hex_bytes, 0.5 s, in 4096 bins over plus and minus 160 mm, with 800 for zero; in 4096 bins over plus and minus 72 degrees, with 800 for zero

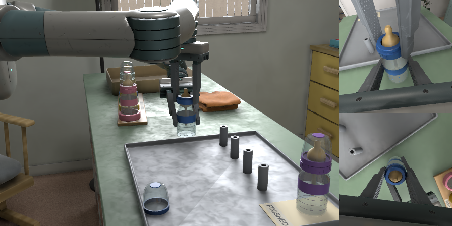R 41 324 1120, 0 100 -1, -87 1 50, 55. L 42 391 1113, 12 50 -86, -99 0 -13, 56. Base. Camera 442, -1 31 95, 100 2 0

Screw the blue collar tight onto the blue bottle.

802804701800800800A148008008008008008009CC800800800
